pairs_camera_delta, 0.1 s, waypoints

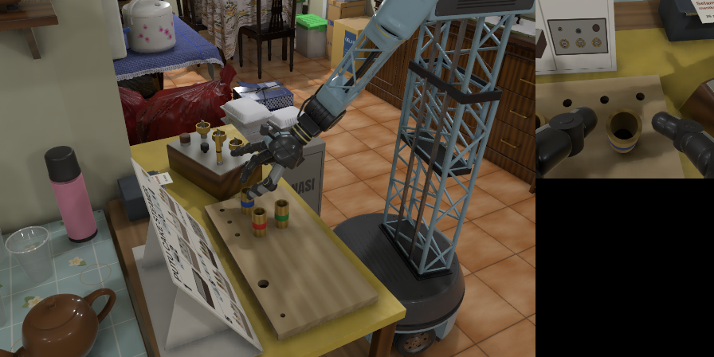R -49 15 1218, -71 68 19, -29 -52 81, 52, tips 0 -39 176, 30 125 157, 0 36 178, -30 125 157. Camera 1595, -1 -83 -55

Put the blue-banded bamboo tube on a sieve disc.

position x=+0 y=+16 z=+11 rotation rx=+0.0 ry=+0.1 rz=+0.0 grip=-1 thumb thumb_x=+0 thumb_y=+0 thumb_z=+0 index index_x=+0 index_y=+0 index_z=+0 middle middle_x=+0 middle_y=+0 middle_z=+0 ring ring_x=+0 ring_y=+0 ring_z=+1
